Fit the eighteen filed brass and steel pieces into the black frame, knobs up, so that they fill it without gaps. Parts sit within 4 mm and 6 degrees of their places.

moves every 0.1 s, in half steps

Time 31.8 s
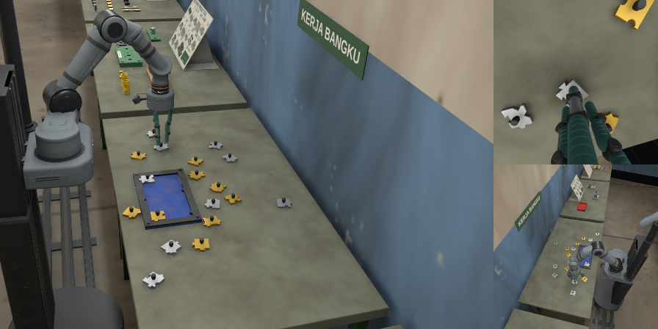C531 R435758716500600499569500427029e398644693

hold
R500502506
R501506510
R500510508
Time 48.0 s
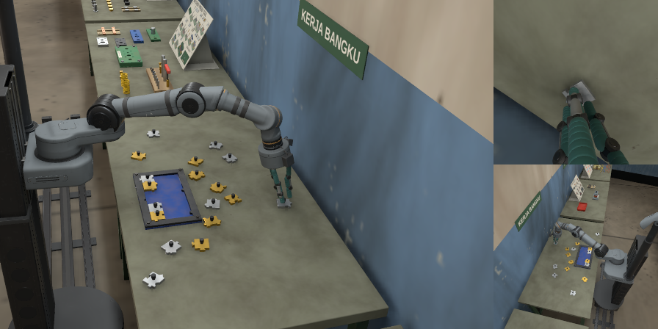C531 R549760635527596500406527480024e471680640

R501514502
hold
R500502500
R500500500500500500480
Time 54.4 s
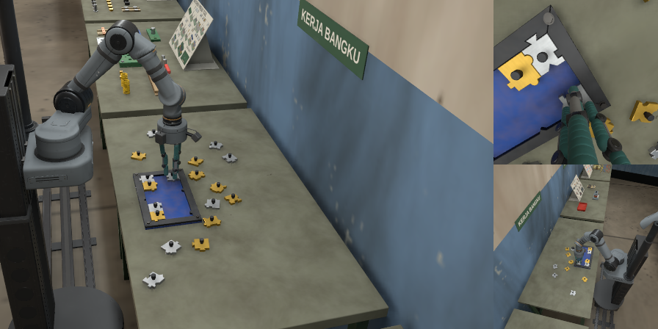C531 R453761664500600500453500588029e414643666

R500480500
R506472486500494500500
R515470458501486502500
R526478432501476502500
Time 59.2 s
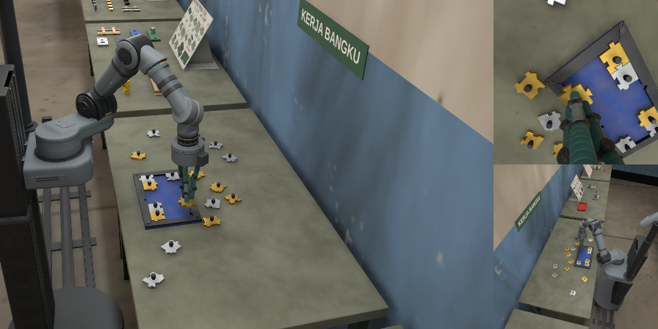C531 R470751616501600500409501460012e429644638

R455498619501492502500
R455498617501492502500
R456498615501494502500
R462502600501496502500
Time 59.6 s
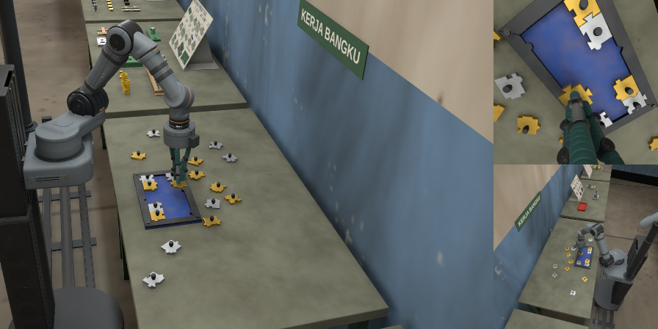C531 R461751642501600499411500455012e418639654

R468506584501496502500
R479510558502496501500
R487512533
R493508512
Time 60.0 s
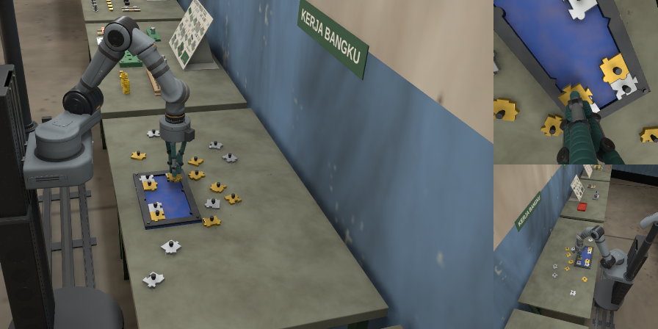C531 R456753652500600500412500453012e415638661

R499502502
hold
hold
R501512502
R499526502
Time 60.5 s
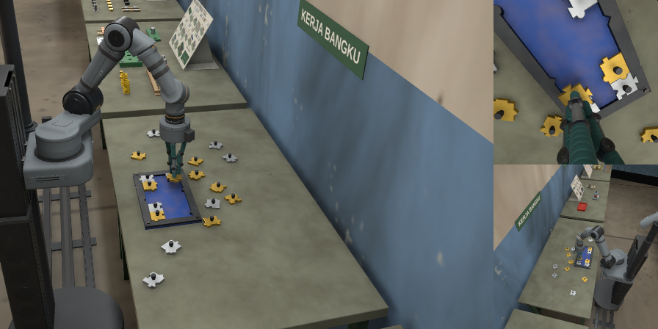C531 R456755653500600500411500453012e415639661

R499528502
R500522500
R500518500
R500516500
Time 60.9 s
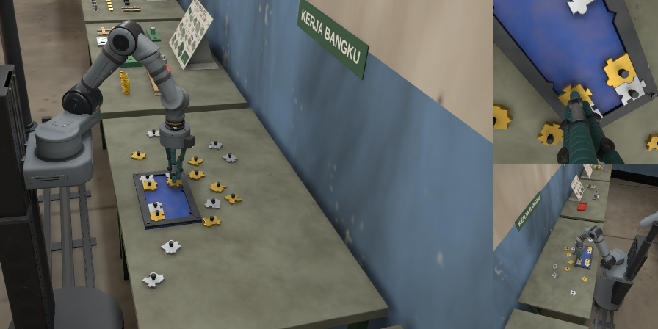C531 R456760653500600500411500453012e418642660

R500508500
hold
hold
R500504500500500500517
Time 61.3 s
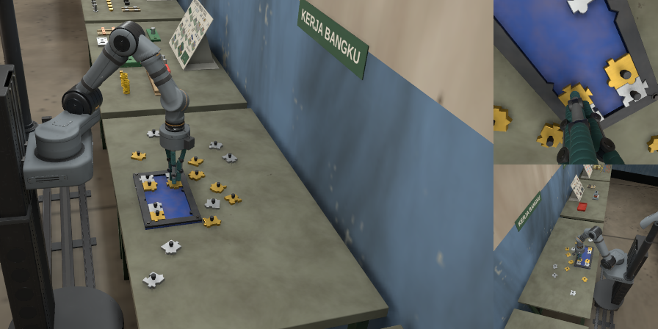C531 R456761653500600500411500454012e419642660

hold
hold
hold
hold
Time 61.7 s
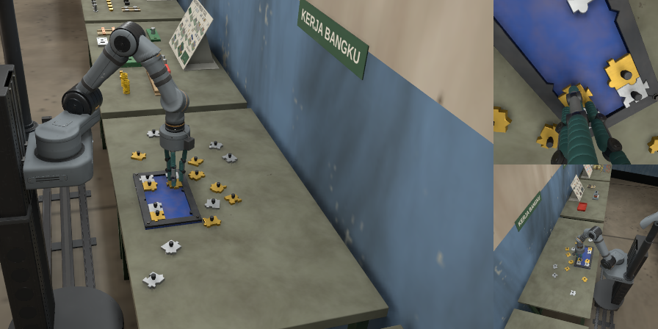C531 R456762653500600500411500454029e419642660

hold
R500492500
R500482500
R506472513500494500500
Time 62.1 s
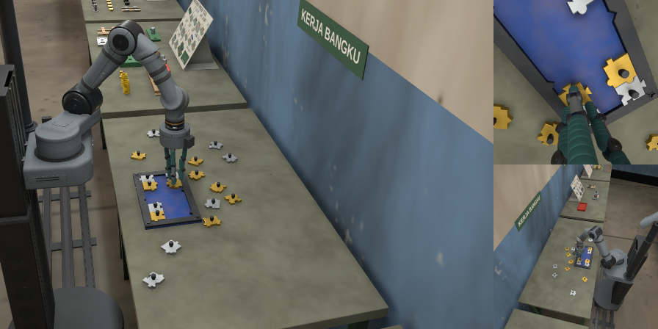C531 R456759653500600500412500453029e418641660

R514468533500486500500
R525476557498478501500
R535488577500470500500
R539498593500460500500
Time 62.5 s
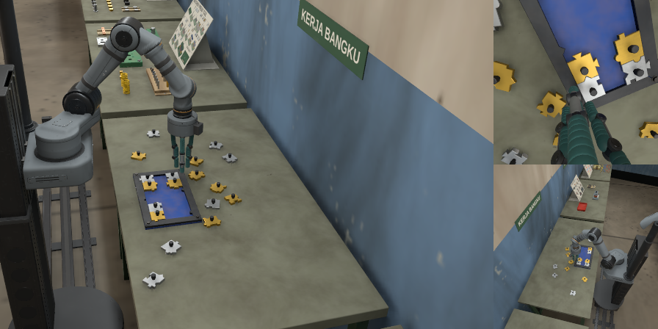C531 R461755665500600500420500440029e418640667

R544500602500452500500e523524552
R548500607502448499500e528530552
R546500609502444499500
R548502609502444499500
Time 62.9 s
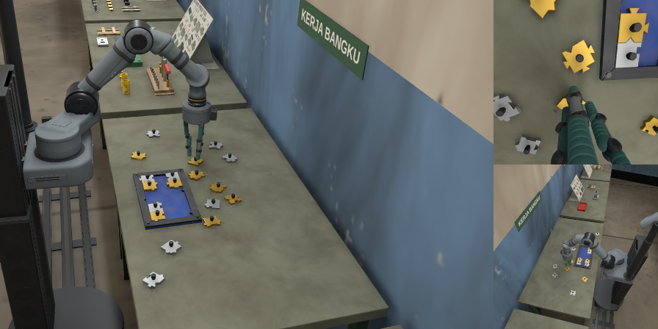C531 R472754691500600499453499412029e424646678

R548502609502444499500
R547502605504448499500
R546500601504452499500
R543502592504458499500
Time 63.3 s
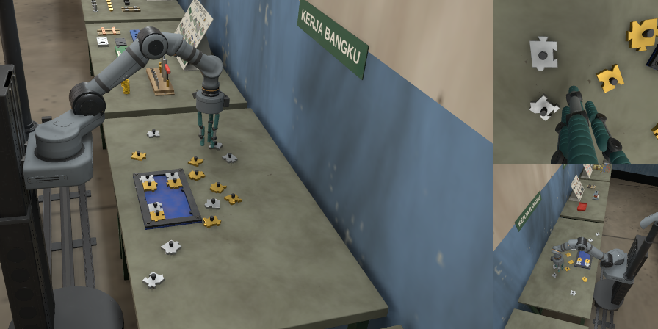C531 R480755711500600499485499401029e433654690

R538506583504466499500
R528512561502476499500
R517518537502484499500
R511514516
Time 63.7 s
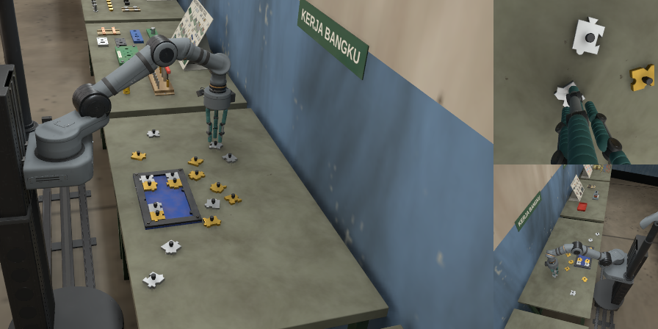C531 R486758725499600499506499400029e439663697

R506506505503498497500
hold
hold
hold
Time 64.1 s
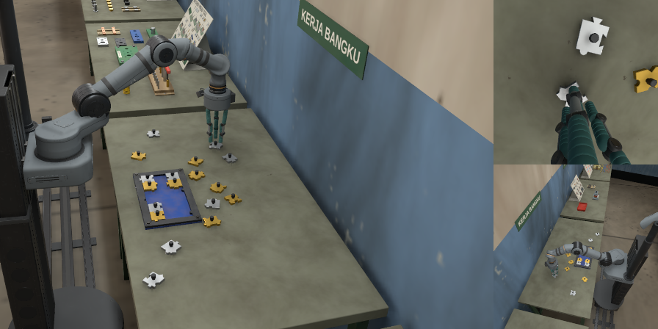C531 R487758725500600500506500400029e439663697

R502502506
R499504513
R499510511
R501514504500500500493
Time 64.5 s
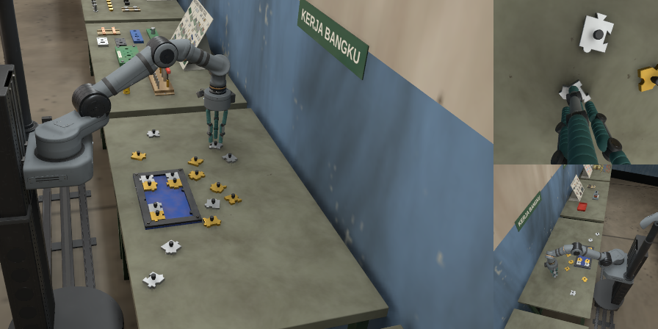C531 R487759727500600500506500400029e439665698

R502518499
R500520500500500500471
R498514501
hold
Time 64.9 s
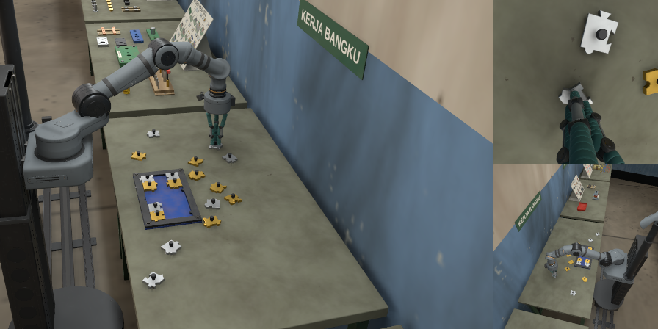C531 R487762727500600500506500400013e440666698

hold
hold
hold
R500498500
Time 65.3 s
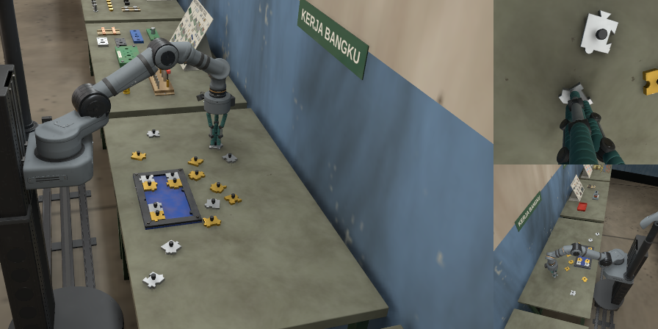C531 R487762727500600500506500400012e440666698

R500488500
R501472498
R497454488500506500500
R490446474500512500500
